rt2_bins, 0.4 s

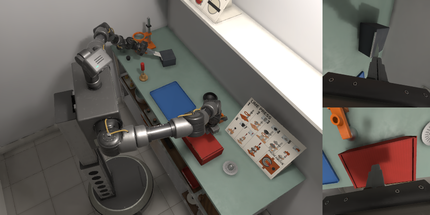R 631 -123 148, -1 6 -100, 24 -97 -7, 0. L 493 686 129, 85 -19 -49, 50 0 87, 0. Base. Camera 137 -813 1531, 16 56 -81, 96 -27 0

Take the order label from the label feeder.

0 128 128 128 128 128 128 255 133 81 177 128 136 135 255 128 128 128
